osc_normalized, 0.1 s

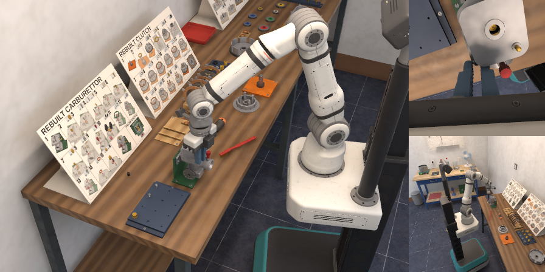R 468 165 984, 0 0 -100, -51 -86 0, 10. Base. Camera 287 1340 2119, 11 -75 -66, -99 -14 0

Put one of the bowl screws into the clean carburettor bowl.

[0.000, 0.000, 0.000, 0.000, 0.000, 0.000, 0.75, 0.000, 0.000, 0.000]
